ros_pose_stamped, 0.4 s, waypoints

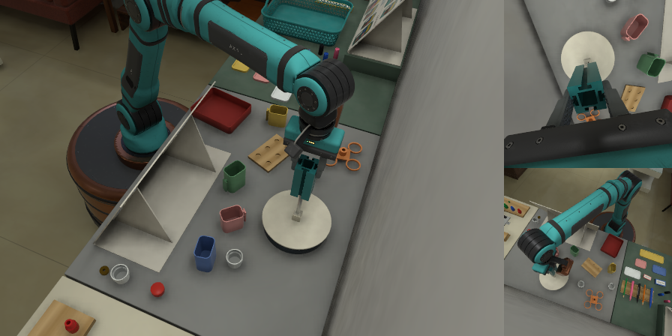R 836 -153 245, 0 0 -100, -97 -23 0, 45. Base. Camera 1049 -690 932, -35 52 -78, 81 58 3
pose: {position: {x: 0.8360, y: -0.1534, z: 0.2451}, orientation: {x: -0.783, y: 0.622, z: 0.000, w: 0.000}}
gripper: {position: 0.0448}
base: {forward: 0.0000, left: 0.0000, turn_left: 0.000}

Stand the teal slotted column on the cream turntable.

pose: {position: {x: 0.8366, y: -0.1532, z: 0.1730}, orientation: {x: -0.783, y: 0.622, z: 0.000, w: 0.000}}
gripper: {position: 0.0348}
